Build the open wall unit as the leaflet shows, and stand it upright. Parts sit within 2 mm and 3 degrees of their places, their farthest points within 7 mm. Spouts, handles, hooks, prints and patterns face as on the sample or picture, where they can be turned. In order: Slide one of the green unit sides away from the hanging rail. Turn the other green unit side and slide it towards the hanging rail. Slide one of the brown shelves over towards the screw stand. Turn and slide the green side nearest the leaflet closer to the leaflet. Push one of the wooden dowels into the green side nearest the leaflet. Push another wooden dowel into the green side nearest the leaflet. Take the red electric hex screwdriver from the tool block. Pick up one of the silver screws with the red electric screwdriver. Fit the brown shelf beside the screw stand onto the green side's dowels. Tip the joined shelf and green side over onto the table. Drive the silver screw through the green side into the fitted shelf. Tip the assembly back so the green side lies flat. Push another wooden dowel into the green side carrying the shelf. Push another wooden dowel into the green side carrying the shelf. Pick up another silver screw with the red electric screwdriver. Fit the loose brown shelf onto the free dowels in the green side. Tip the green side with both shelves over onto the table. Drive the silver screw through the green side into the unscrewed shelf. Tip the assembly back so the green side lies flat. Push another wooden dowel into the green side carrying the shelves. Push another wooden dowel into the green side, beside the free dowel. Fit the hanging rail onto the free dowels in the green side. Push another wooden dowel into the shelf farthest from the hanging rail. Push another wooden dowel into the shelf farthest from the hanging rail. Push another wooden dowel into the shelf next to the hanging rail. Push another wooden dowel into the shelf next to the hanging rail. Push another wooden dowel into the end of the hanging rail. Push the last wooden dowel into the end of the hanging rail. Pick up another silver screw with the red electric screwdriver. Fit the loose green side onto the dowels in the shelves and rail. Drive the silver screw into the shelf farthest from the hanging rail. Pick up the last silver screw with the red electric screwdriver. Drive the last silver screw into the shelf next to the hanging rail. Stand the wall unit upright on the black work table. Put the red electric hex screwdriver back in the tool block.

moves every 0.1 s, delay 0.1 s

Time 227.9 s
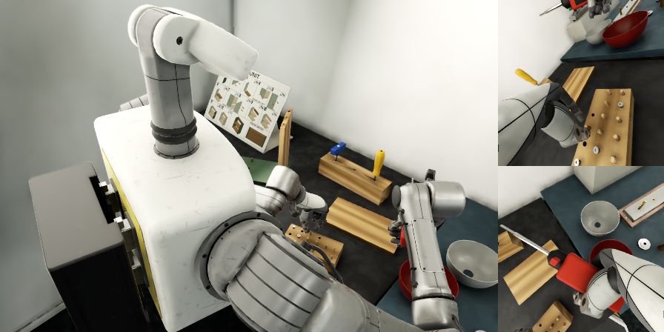C537 R599693437443569544574566492000t517539630i523557632m506549630r489556630e581665333 L549725467499600500404499471005t516465634i517434636m507453580r489457571e441677487

Rt494521493 L499505499
Rt494521493r500499500 L499502499
Rt494521493i499486494 L499500499
Rt494521493 L499500499
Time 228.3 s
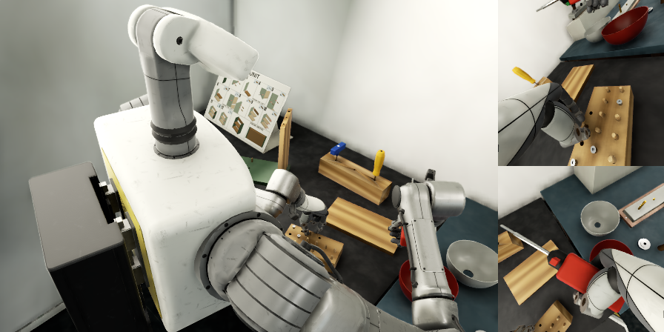C537 R599693437443569544574566492000t517539630i523557632m506549630r489555629e581664333 L549727467499600500404499471005t516465634i517434636m507453580r489457571e441678486

Rt494521493
Rt494521493i499488495r500498499
Rt494521493 Lt500499500i500502500
Rt494521493i499488496 L499500499500500499500t501495500i501505500
Rt494521493 Lt500497499i500504499
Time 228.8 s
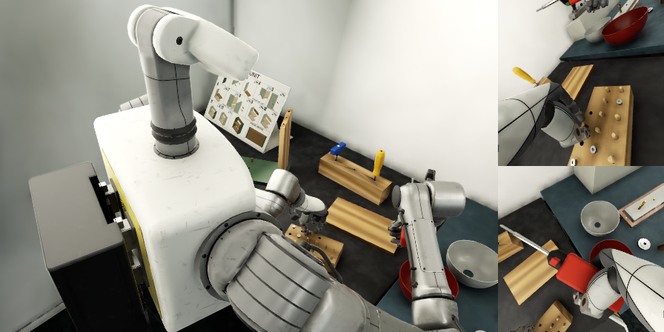C537 R599693437443569544574566492000t517539630i523556631m506549630r489555629e581665333 L549727467499600500404500471005t516465634i517434636m507453580r489457571e441678486

Rt494521493 L498500499t501495499i501506498m500500497r500499497
Rt494521493r500499500 L498500499t500496499i501505499r500500497
Rt494521493 L499500499m500500496r500500497
Rt494521493 Lm500500497r500500497
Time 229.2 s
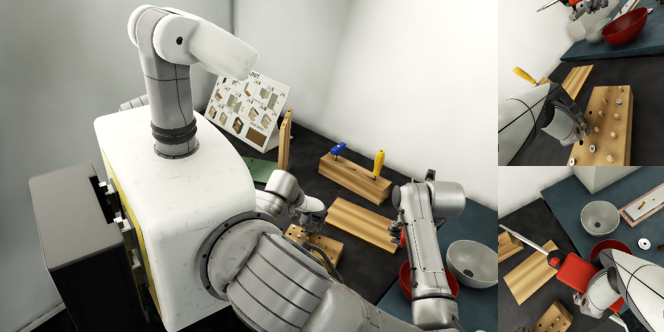C537 R599693437443569544574566492000t517539630i524557632m506549630r489556629e581665333 L549727467500600500404500471000t517460634i517439635m507453578r489456569e440678485

Rt494521493r500498499 Lt500496499m500500497
Rt494521493 Lt500496499r500499498
Rt494521493 L499499499i500503499
Rt494521493r500499500 L499497499
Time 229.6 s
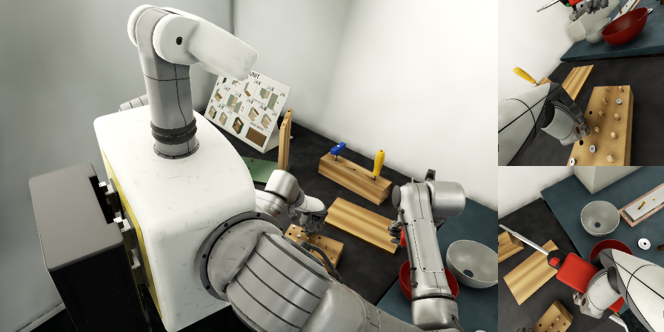C537 R599693437443569544574566492000t517539630i524557632m506549630r489556629e581665333 L549727467500600500404500471000t517460634i518440635m507453574r489456566e440678485

Rt494521493 L500494499
Rt494521493 L500492499
Rt494521493
Rt494521493r500498499 L499497500
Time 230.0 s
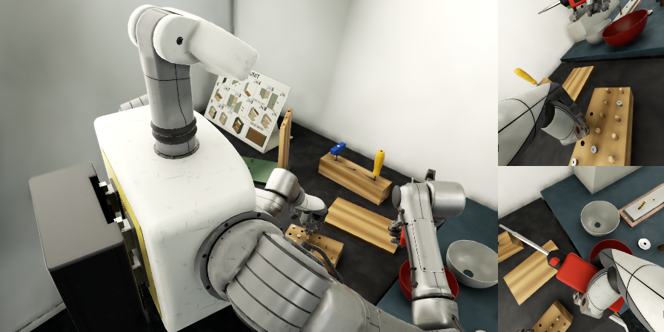C537 R599693437443569544574566492000t517539630i524557632m506549630r489556630e581665333 L549725467500600500404500471000t517460634i517440635m507453574r489455565e440678486

Rt494521493
Rt494521493
Rt494521493r500499500
Rt494521493
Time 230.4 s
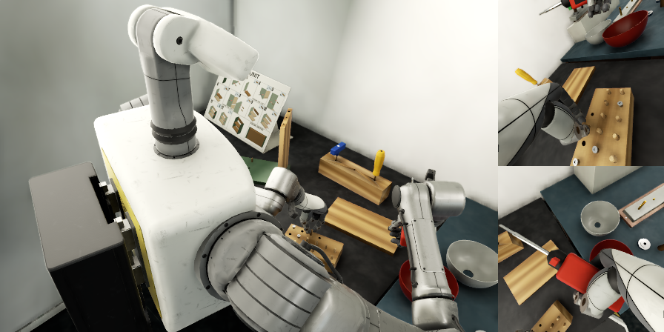C537 R599693437443569544574566492000t517539630i524557632m506549630r489556629e581665333 L549725467500600500404500471000t517460634i517440635m507453574r489455565e440678486

Rt494521493i498486494 L499494499
Rt494521493 L499486499e504494507
Rt494521493r500498499 L496479504
Rt494521493 L491476514
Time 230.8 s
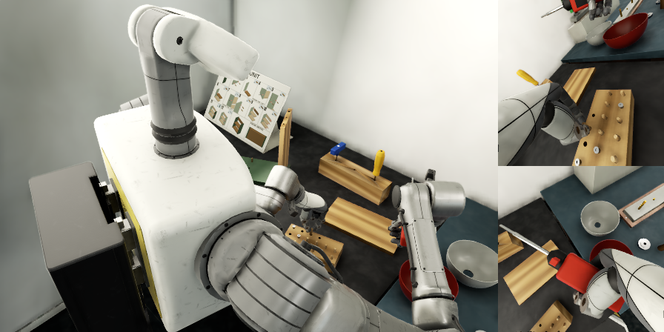C537 R599693437443569544574566492000t517539630i523556631m506549630r489556630e581664333 L549722467500600500404500471000t517460634i517440635m507453574r489455565e440677487

Rt494521493 L484483526
Rt494521493 L476496536
Rt494521493i499488495r500499500 L472504542500501500500
Rt494521493 L471506545
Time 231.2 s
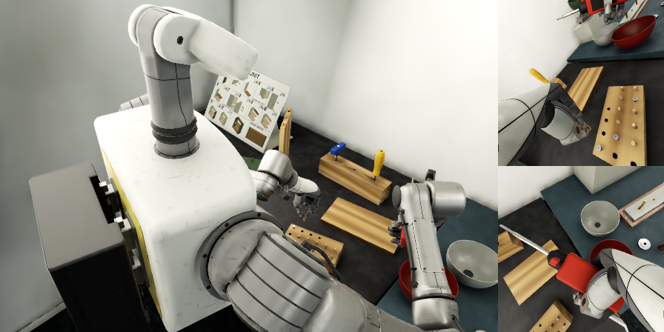C537 R599693437443569544574566492000t517539630i523556631m506549630r489555629e581664333 L542716477500600500404500471000t517460634i517440635m507453574r489455565e433669494

Rt494521493 L471506545
Rt494521493i498489496r500498499 L471506544e472469516
Rt494521493 L471506544500501500500e476468515
Rt494521493 L471506544
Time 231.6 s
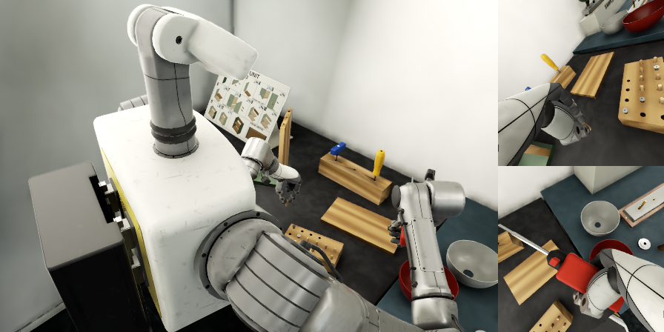C537 R599693437443569544574566492000t517539630i524556631m506549630r489556629e581665333 L530719497500600500404500472000t517460634i517440635m507453574r489455565e418657501

Rt494521493r500499500 L471506544
Rt494521493 L472506544
Rt494521493 L472506544
Rt494521493r500498499 L471506544
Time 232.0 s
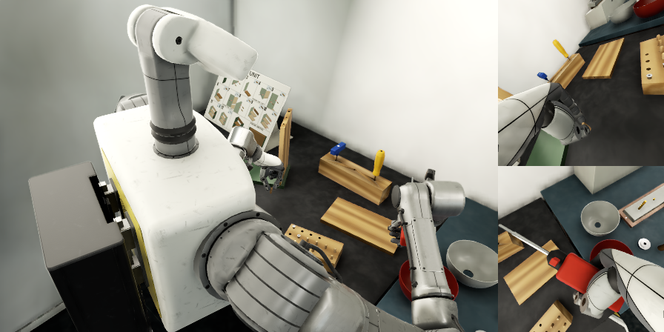C537 R599693437443569544574566492000t517539630i524556631m506549630r489556629e581665333 L517722517500600500404500473000t517460634i517440635m507453574r489455565e409644505

Rt494521493 L471506544501501500500
Rt494521493 L472506543
Rt494521493r500499500 L474505540
Rt494521493i498488495 L477504534500500501500
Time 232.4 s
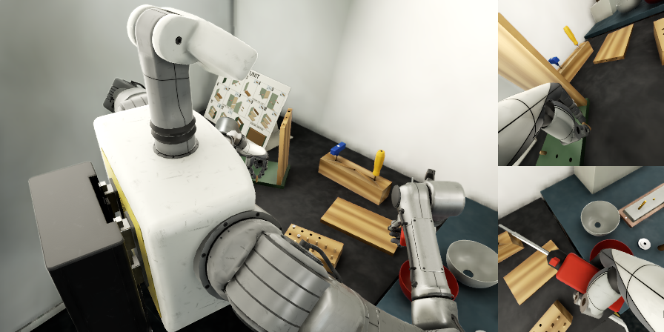C537 R599693437443569544574566492000t517539630i524556631m506549630r489556629e581665333 L503726539501600500403501474000t517460634i517440635m507453574r489455565e406630510

Rt494521493 L482502526
Rt494521493 L487501519
Rt494521493i498489496r500498499 L491501513
Rt494521493 L493500509
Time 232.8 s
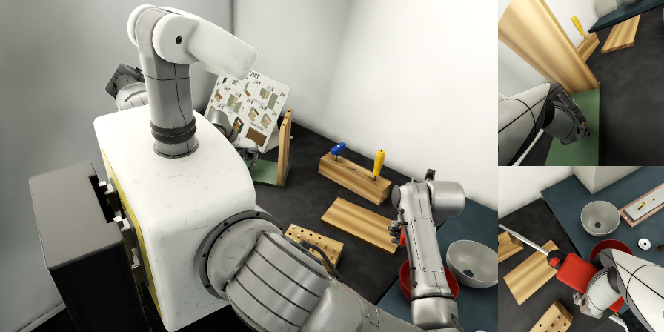C537 R599693437443569544574566492000t517539630i524556631m506549630r489556629e581665333 L496728549500600500403500474000t517460634i517440635m507453574r489455565e409624513

Rt494521493 L495499504
Rt494521493i498488495r500499500
Rt494521493
Rt494521493 L500499498500501500500
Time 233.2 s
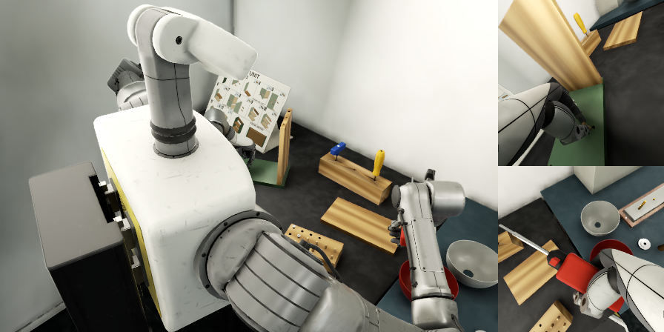C537 R599693437443569544574566492000t517539630i524556631m506549630r489556629e581665333 L494728553500600500403500474000t517460634i517440635m507453574r489455565e410621514

Rt494521493
Rt494521493 L500498499
Rt494521493i499489496r500498499
Rt494521493 L500500498500500498500
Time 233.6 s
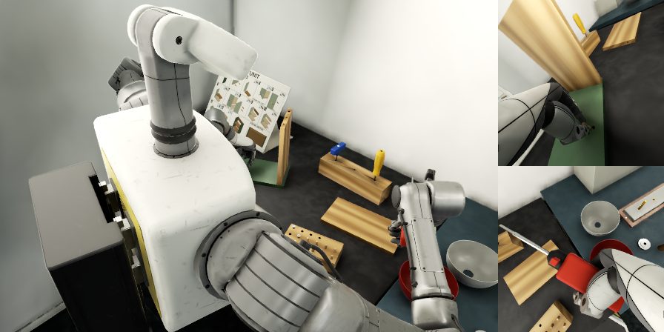C537 R599693437443569544574566492000t517539630i523556631m506549630r489556629e581665333 L494728553500600500403500475000t517460634i517440635m507453574r489455565e411621514

Rt494521493 L500502499500500496500
Rt494521493r500499500 L501502499500500495500
Rt494521493 L501502499500500495500
Rt494521493
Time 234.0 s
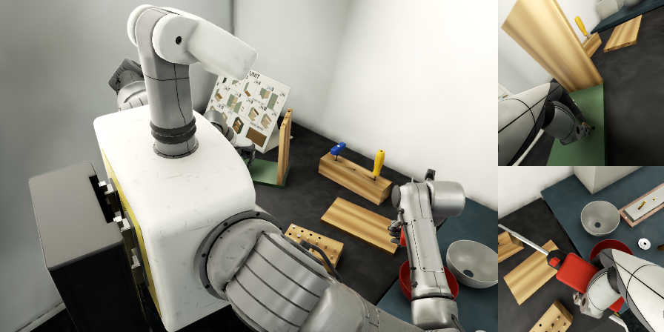C537 R599693437443569544574566492000t517539630i524556631m506549630r489556629e581665333 L495729553505600500403504475000t517460634i517440635m507453574r489455565e411621514

Rt494521493 L500499498
Rt494521493
Rt494521493r500498499
Rt494521493
Rt494521493
Rt494521493r500499500
Rt494521493 L500499497
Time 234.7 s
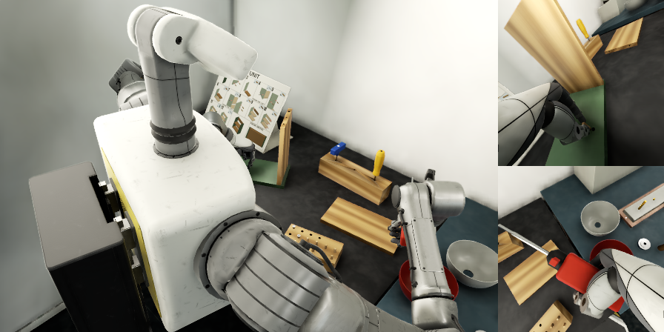C537 R599693437443569544574566492000t517539630i524556631m506549630r489556629e581665333 L495730553507600499403507475000t517460634i517440635m507453574r489455565e411622514

Rt494521493
Rt494521493 L499498497
Rt494521493r500498499
Rt494521493
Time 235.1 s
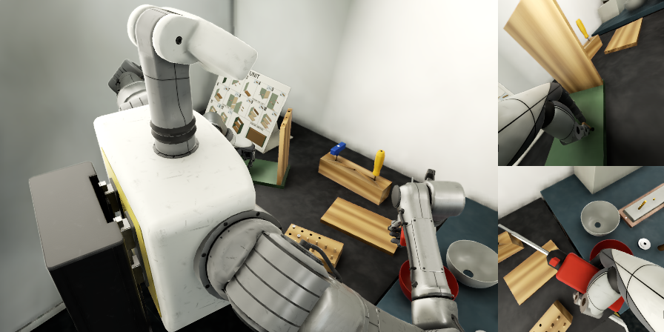C537 R599693437443569544574566492000t517539630i524556631m506549630r489556629e581665333 L495730553507600500403507475000t517460634i517440635m507453574r489455565e411622514

Rt494521493
Rt494521493r500499500 L499499496501500499500
Rt494521493 L499499494
Rt494521493i497488496 L498500494
Rt494521493 L499500496
